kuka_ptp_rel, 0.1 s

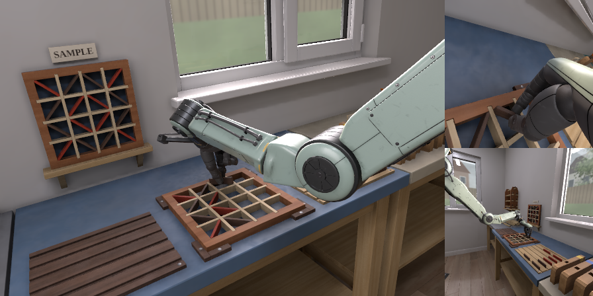R joints 22 37 64 -40 -88 66, 651 -374 38, -7 -9 -99, -3 -100 9, 0, tips 19 46 148, 22 66 150, 8 54 76, -13 52 67. Torso joints 622. Base. Camera 318 378 449, 36 -86 -37, -93 -36 -9

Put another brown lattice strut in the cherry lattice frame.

PTP_REL {A1 0.39, A2 -1.03, A3 1.22, A4 0.99, A5 1.00, A6 0.57}
GRIP(0.1)
